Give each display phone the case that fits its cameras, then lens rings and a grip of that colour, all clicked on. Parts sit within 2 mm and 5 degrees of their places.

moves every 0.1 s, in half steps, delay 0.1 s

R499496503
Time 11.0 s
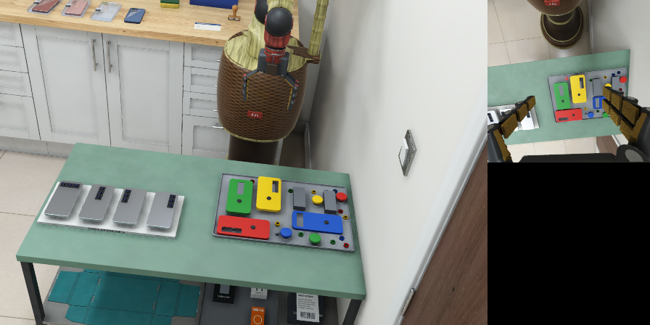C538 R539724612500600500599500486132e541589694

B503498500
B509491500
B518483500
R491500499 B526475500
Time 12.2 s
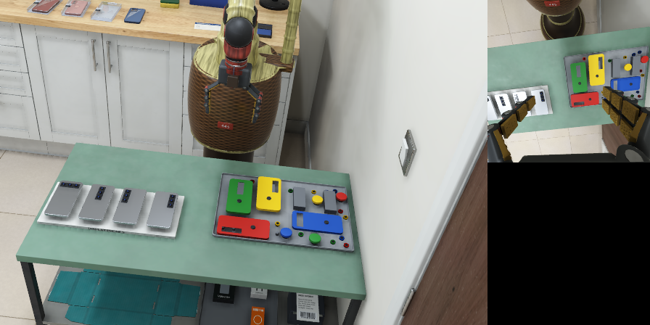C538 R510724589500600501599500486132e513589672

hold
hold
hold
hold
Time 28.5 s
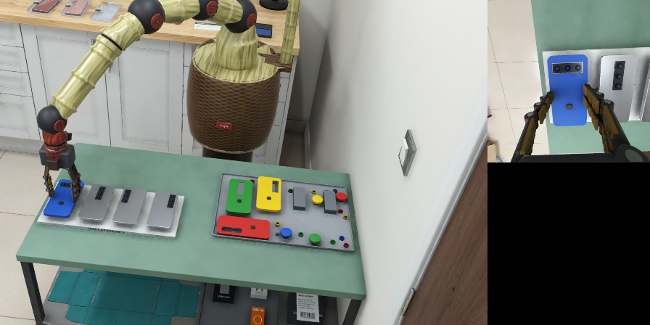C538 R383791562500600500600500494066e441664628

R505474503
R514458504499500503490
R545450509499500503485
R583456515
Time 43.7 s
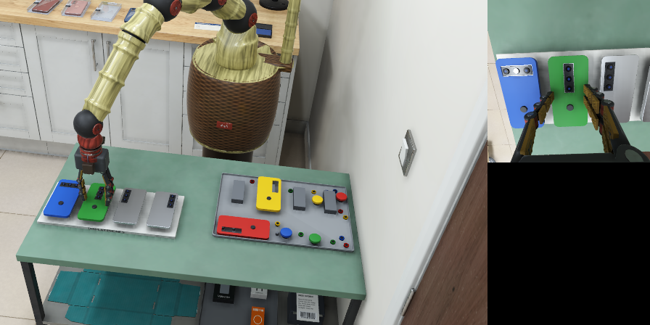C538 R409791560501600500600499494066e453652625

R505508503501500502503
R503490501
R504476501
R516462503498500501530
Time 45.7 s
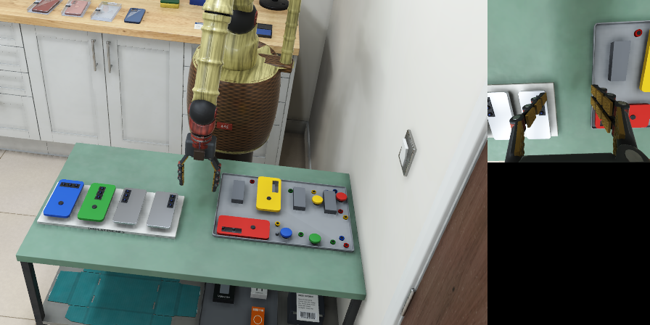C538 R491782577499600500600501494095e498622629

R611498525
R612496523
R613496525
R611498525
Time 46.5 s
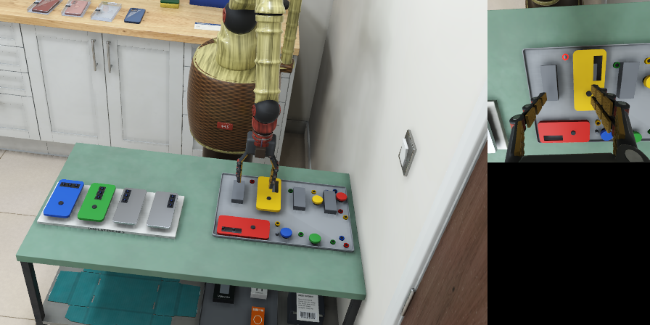C538 R538784587499600500600501494095e527620633

R559528513
R529526505
R508516504
hold
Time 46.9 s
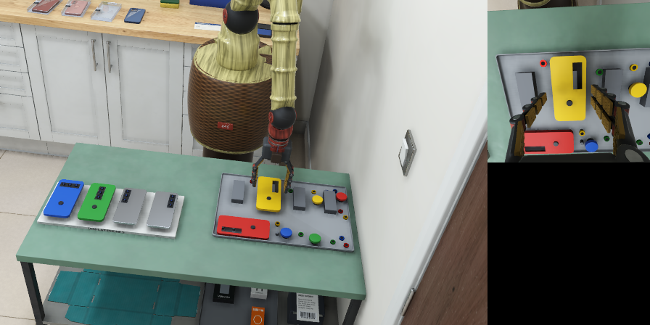C538 R549790589499600500600501494095e536625631

hold
R499496503499500498500
hold
hold
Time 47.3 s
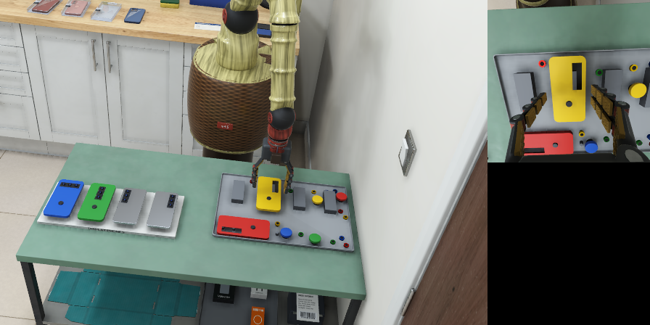C538 R549790589500600500600500494095e536625631

R498512501
R498524501
R496528501
R498518501500500500484
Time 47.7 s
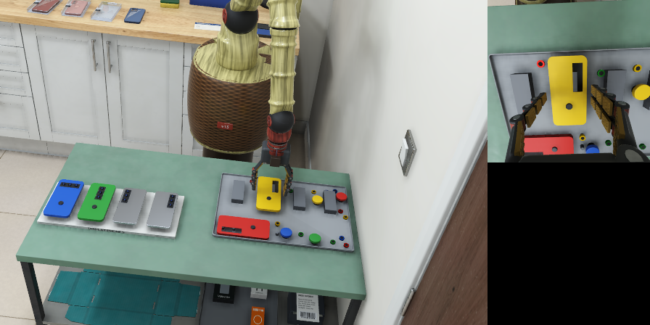C538 R549794589500600500600500494095e536627629

R499510503
hold
R499498503
hold
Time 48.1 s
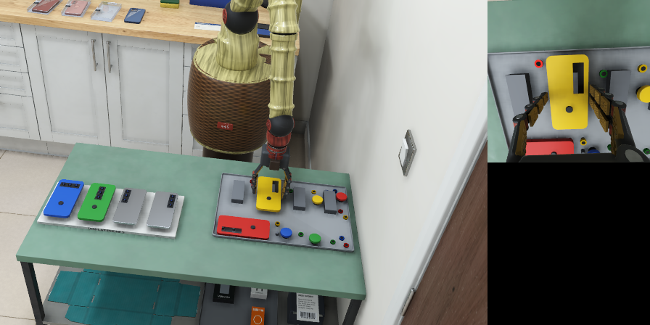C538 R549796589500600500600500494085e537630628

hold
hold
R499498503500500500496
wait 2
R498482501
R494462500
R472438492
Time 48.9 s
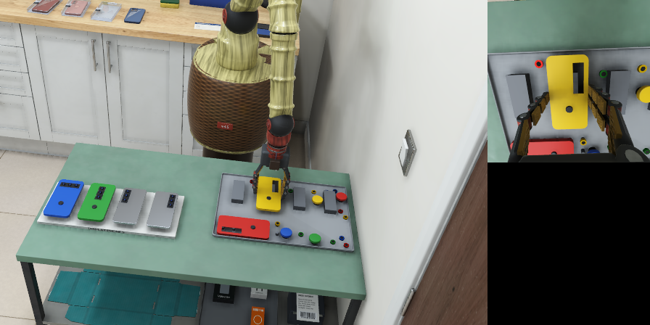C538 R549795589500600500600500494081e537629628

R444430484
R415446471
R397472466
R389490462
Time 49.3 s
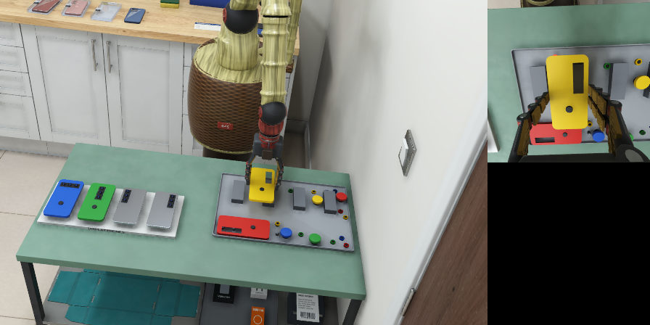C538 R539784585500600500600500494081e528621632

R389496462
R391498462
R389496462
R389496462
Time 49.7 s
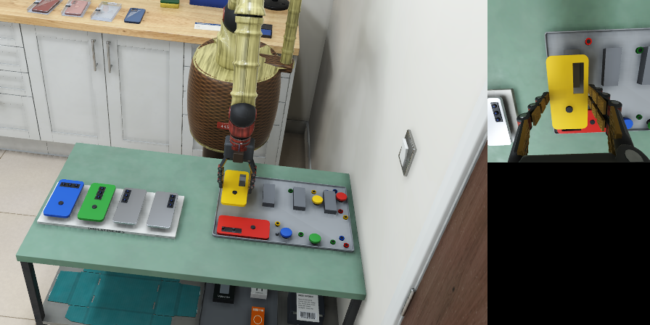C538 R514783576501600501600499494081e511623628

R389496462
R389498462
R389498462
R390500464
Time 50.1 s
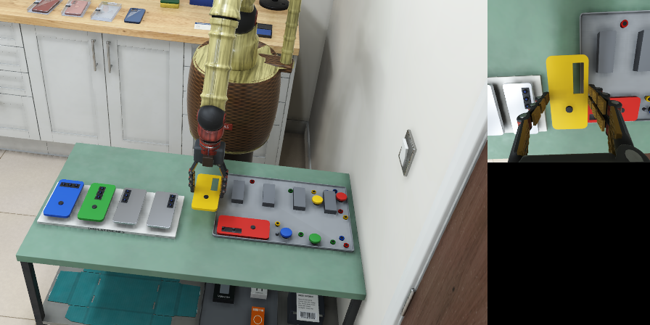C538 R491783568501600501600499494081e497627625

R392502464
R397508466
R408516469
R436520479
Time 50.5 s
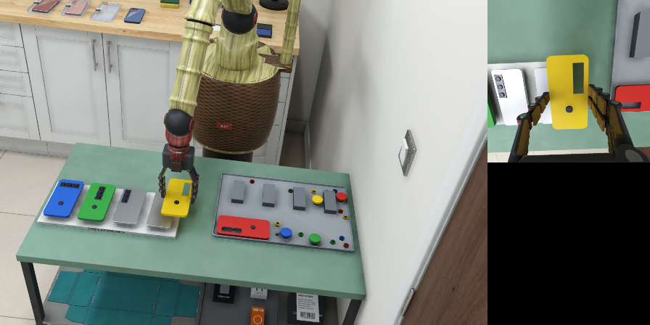C538 R471784561501600501600499494081e488631623

R467520490
R489510497
hold
hold
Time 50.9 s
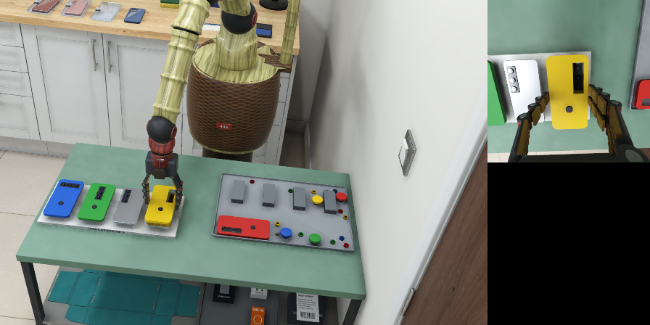C538 R461788557500600500600500494081e483637621

hold
hold
hold
R503498501
R504498501
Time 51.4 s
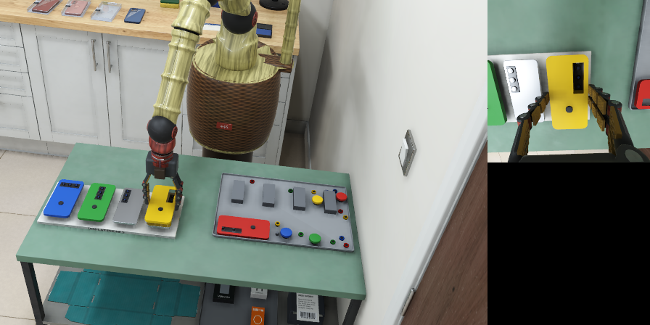C538 R462788557500600500600500494081e483637621

hold
hold
hold
R501504502
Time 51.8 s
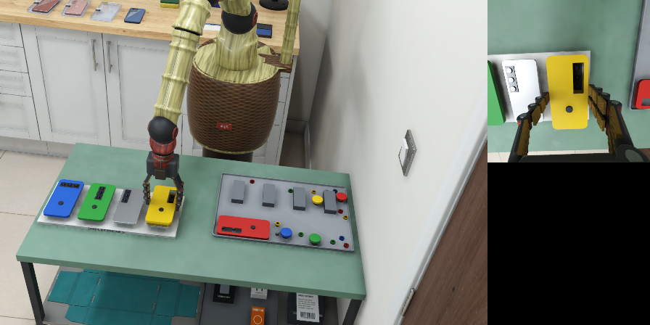C538 R462788557500600500600500494081e483637621

R501512502
R501520502
R500520500
R500512500
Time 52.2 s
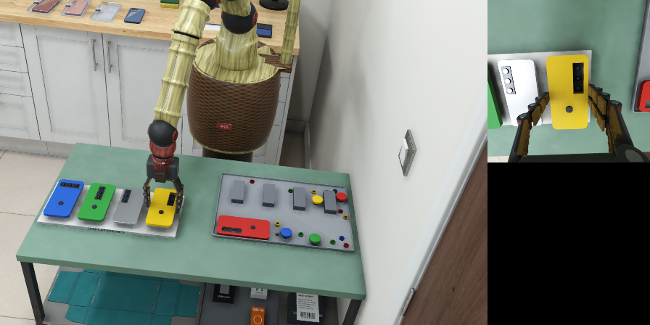C538 R462792557500600501600500494081e483639620

R501502502
R501498502500500500500
R501498502
hold
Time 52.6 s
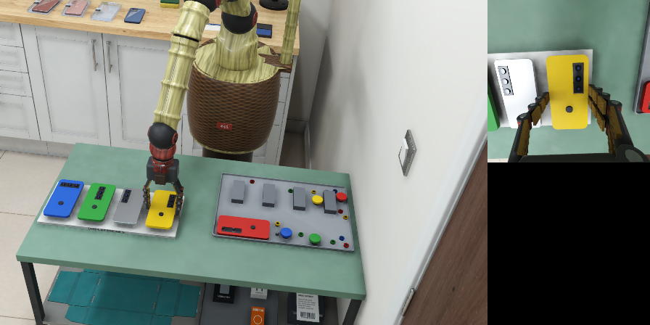C538 R462793557500600501600500494081e483641619

R501498502500500500510
hold
hold
hold
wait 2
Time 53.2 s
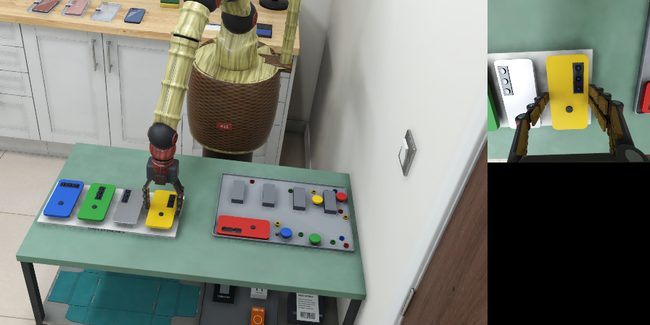C538 R462793557500600501600500494088e482641619

R501494504
R501482502
R501470502
R500474500498500501500
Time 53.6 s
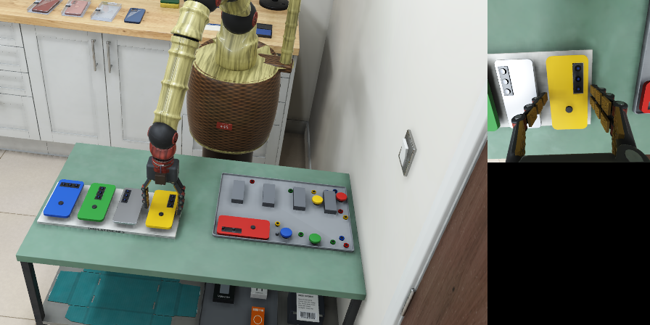C538 R462792557500600501600500494092e483640619

hold
hold
R500498500500500500473
hold
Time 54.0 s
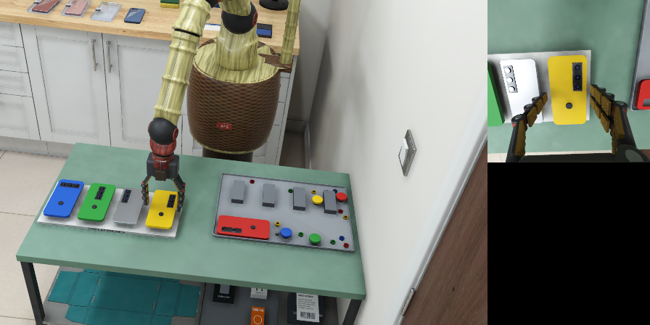C538 R462789557500600500600500494092e483638620

hold
hold
hold
hold
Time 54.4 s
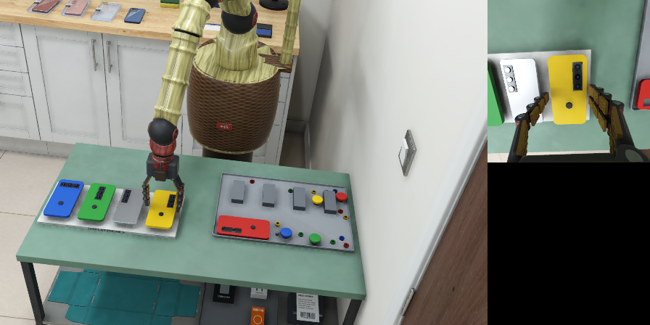C538 R462789557500600500600500494078e483638620

hold
hold
hold
R501502502
R501506504
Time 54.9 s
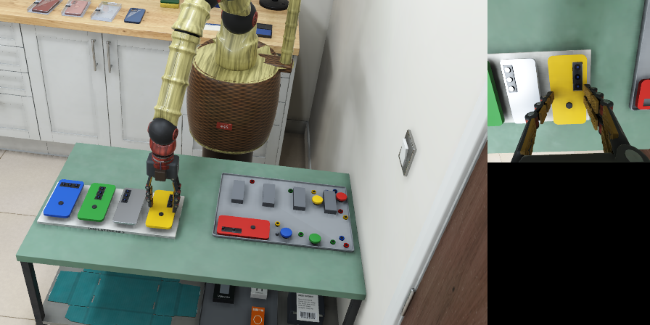C538 R462789557500600500600500494065e483638620

R502512506
R502512506
R502518506
R502524508
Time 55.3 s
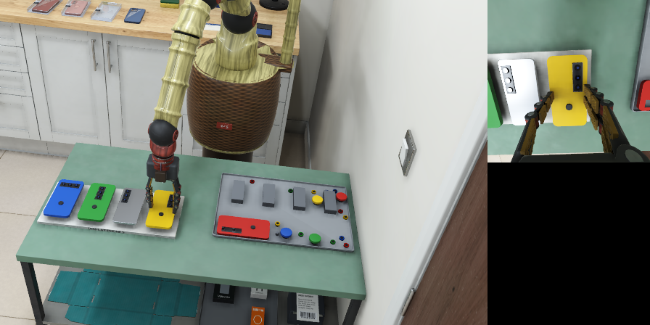C538 R462791557500600499600500494065e483639620

hold
hold
hold
R501506504502500499503
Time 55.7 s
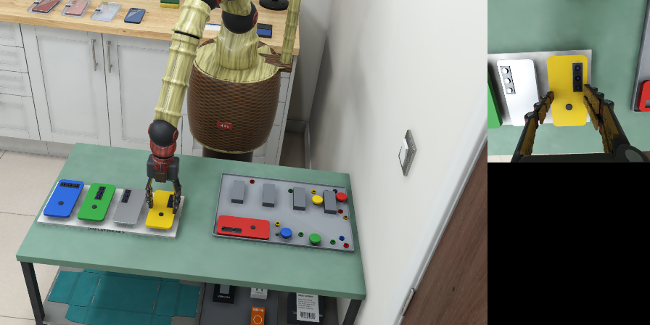C538 R462791557500600500600500494066e483640619

R501490502
R503476501500498500500
R508462499498494501490
R527458500498482501485
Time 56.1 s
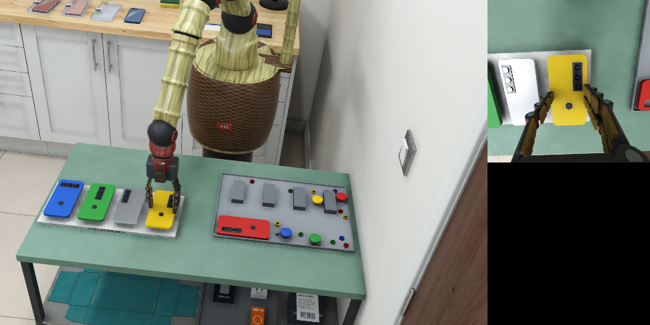C538 R462790557500600501600500494065e483638620

R546464500498470501500
R558476496500462500500
R559488494500462500500
R558494492500462500500
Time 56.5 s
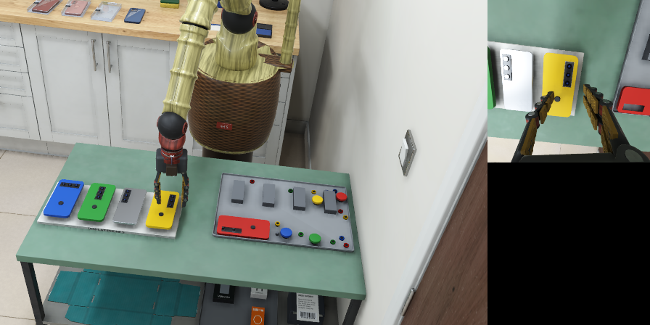C538 R470783556500600500599500513060e488633622

R557496494500462500500
R558496496500462500500
R558496496500462500500
R557496494500460500500
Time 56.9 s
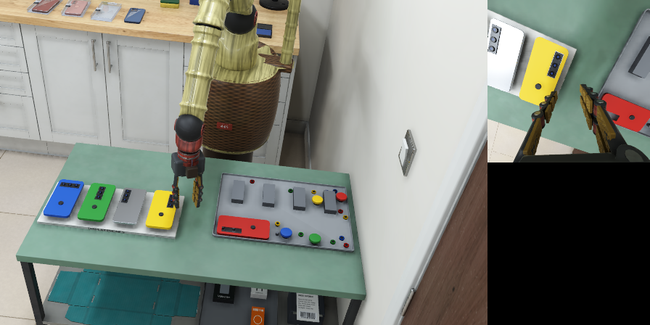C538 R482783554500600500592500540050e495632621

R557496494499462498500
R557498494499462498500
R557498494500462500500
R557496494500462500500
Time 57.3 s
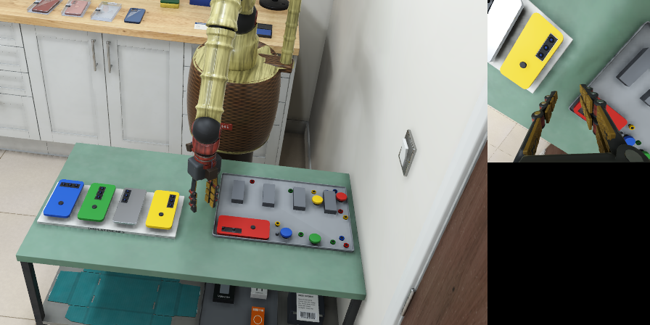C538 R495783553500600500577500564050e502632620

R557496494500462500500
R555496495499462498500
R555498495499462498500
R555500495500462500500
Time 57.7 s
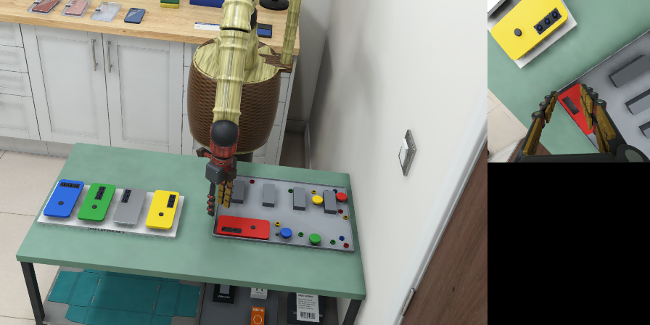C538 R508783551500600500553500585050e511632619

R555502495500462500500
R555506495499460498500
R557510494499462498500
R555520495500464500500
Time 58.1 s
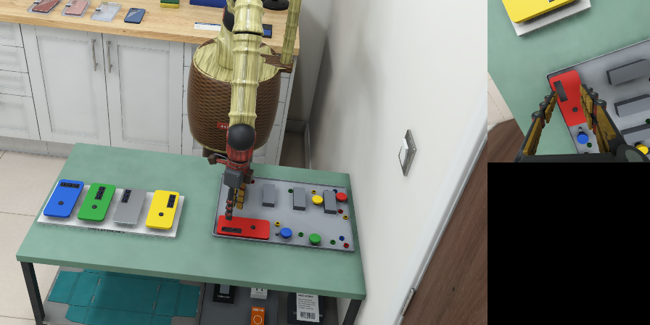C538 R519784549500600500531500595050e516634618

R549528495500466500500
R533532498499476498500
R515526500499488498500
R503514503
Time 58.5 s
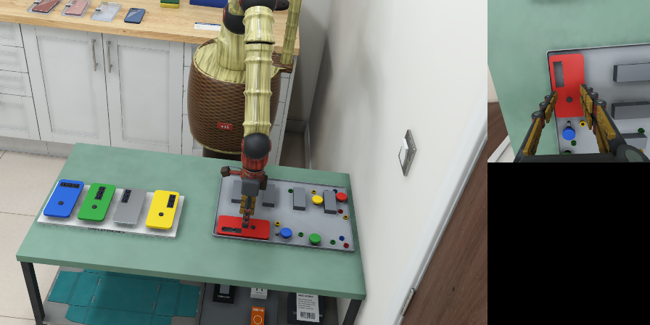C538 R529790548500600500508500600050e522639615

hold
R499496503
hold
hold
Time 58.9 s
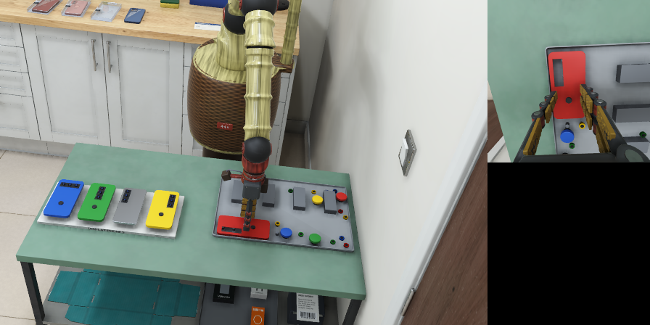C538 R530792548500600500506500600050e522641614

hold
hold
R497496503
hold
hold
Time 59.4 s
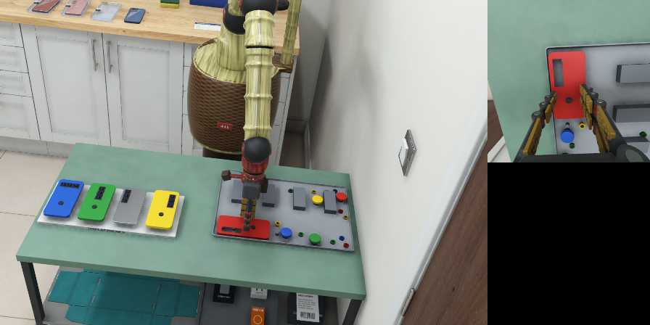C538 R529792548500600500507500600050e522641614

hold
R498508501
R498520501
R498520501
R498510501
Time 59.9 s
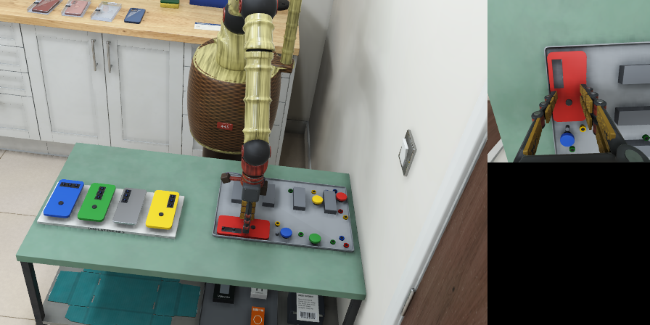C538 R529795548500600500507500600050e522642613

R499502503
hold
R499500509
R499500515
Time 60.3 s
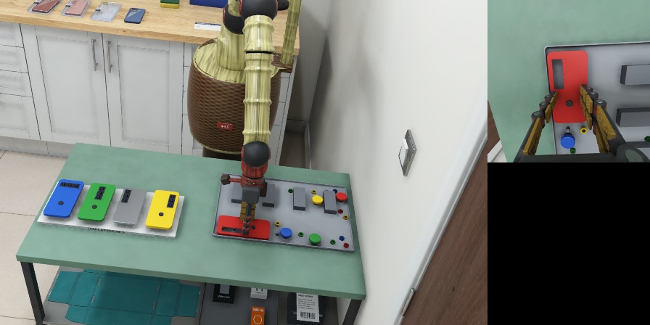C538 R529796547500600500507500600050e522644613

R500502519
R500500521
R500500521
R500500519
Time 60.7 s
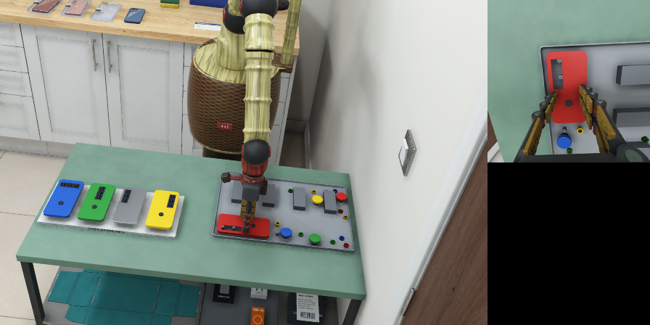C538 R529796550500600500507500600049e522642614

R500500519
R499500517
R498500513
R499500509
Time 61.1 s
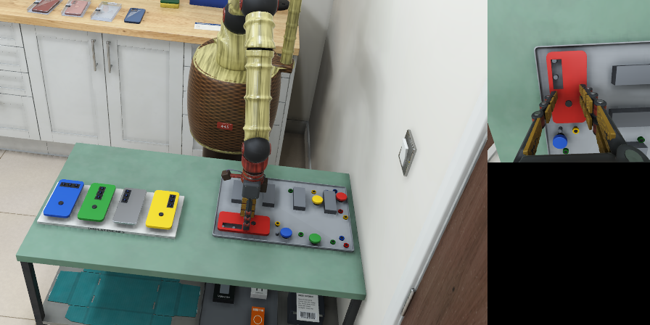C538 R530796553500600500507500600049e522641615

R498492507
R497484505
R492474501
R485472499500500500540
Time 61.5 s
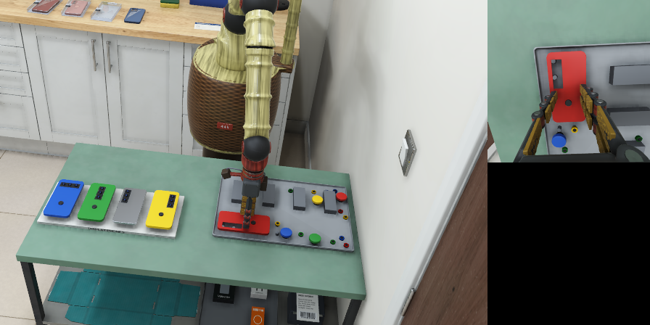C538 R529794553500600500507500600050e522640615

R487480498500500500540
R494490500500500500540
R498496501500500500540
R499498503500500500538
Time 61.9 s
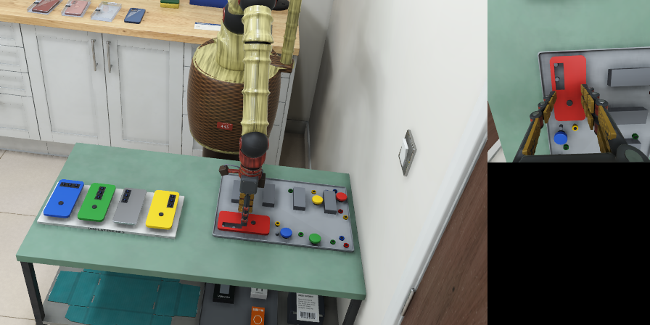C538 R528791552500600500506500600061e521638616

hold
R499496503
hold
hold
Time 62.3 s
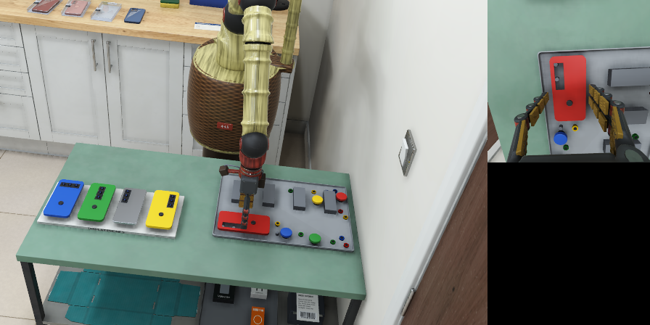C538 R528791553500600500506500600091e521638616

hold
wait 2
R499512503
R497528505
R497532505
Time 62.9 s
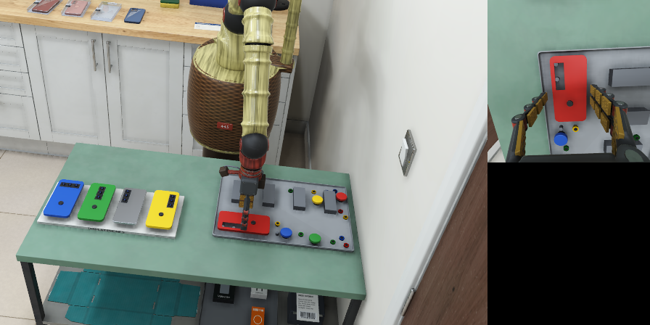C538 R528794553500600500506500600091e521640615

R499524503500500500487
R499510503
R499504503
hold
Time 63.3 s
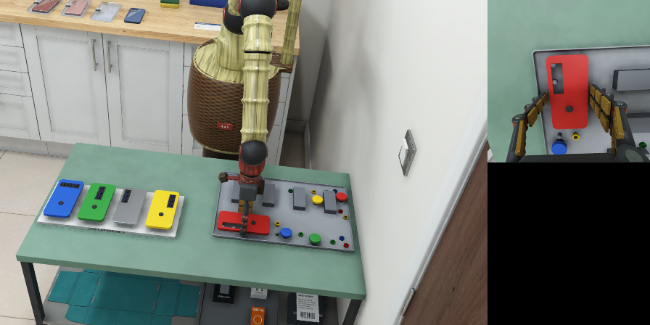C538 R528798553500600500506500600085e521643614

hold
hold
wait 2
R499480503
R495460504
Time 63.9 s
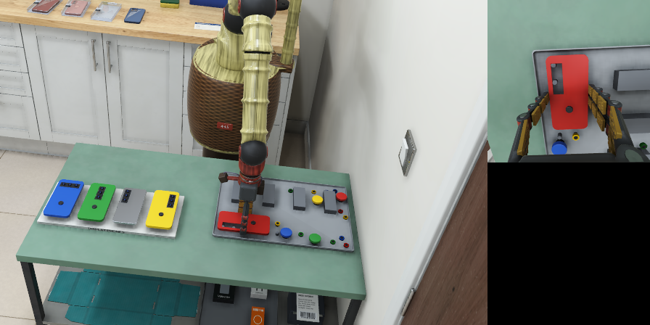C538 R528798553500600501506499600081e521642614

R478436503498510501500
R456424506500522500500
R433438507502532499500
R422462506502536499500
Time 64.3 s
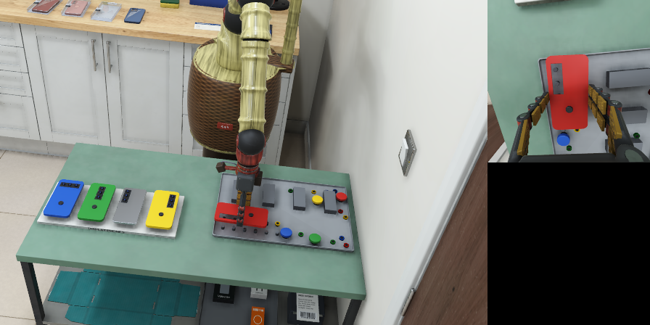C538 R523787553500600499514501599081e518635618

R418486507502538499500
R418492506500540500500
R418496507501540502500
R418496507499540503500
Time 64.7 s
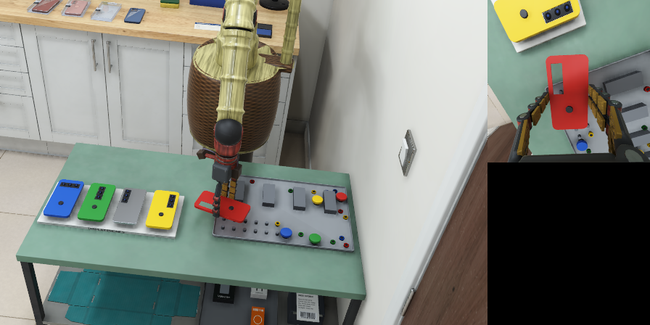C538 R505783554501600500544499590081e506631620

R418496507501540502500
R417496510500540500500
R418498507500538500500
R418498507500538500500
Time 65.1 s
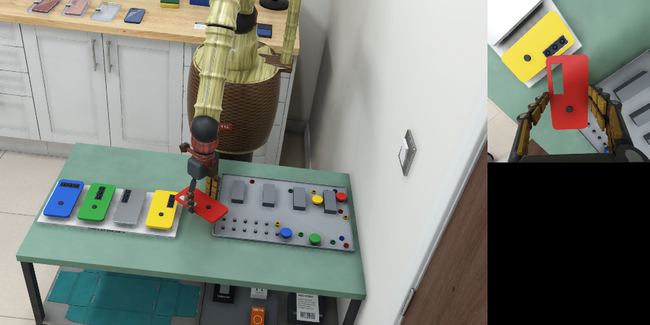C538 R490783555500600501565499576081e499631621

R418496507501540502500
R418496507501540502500
R418496507501538502500
R418496507498540501500
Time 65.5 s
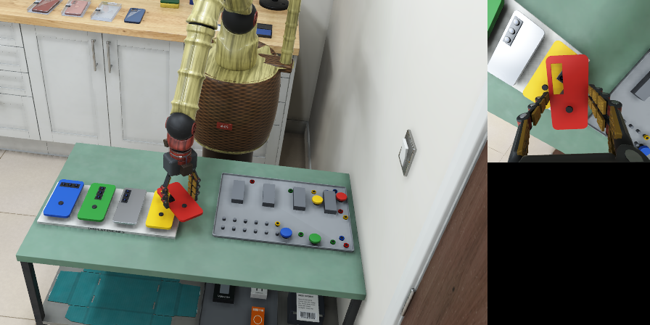C538 R471783557501600501586499552081e487633622

R418496507498540501500
R419498509501540502500
R420500507501538502500
R422504506501538502500
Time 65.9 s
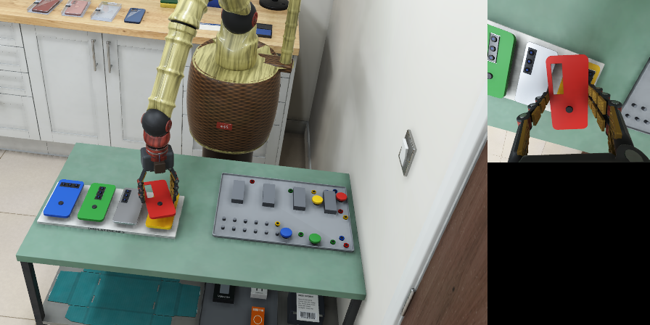C538 R456783558501600500596499528081e480635623

R422510506501538502500
R427512507501536502500
R447518506500526500500
R472518505498516501500
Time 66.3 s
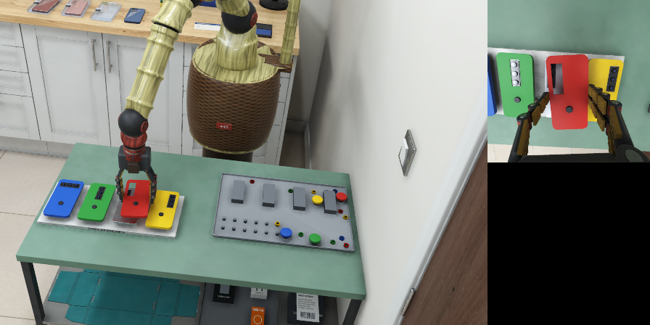C538 R438786559501600501600499498081e469641624

R490510503
hold
Re495506485
hold
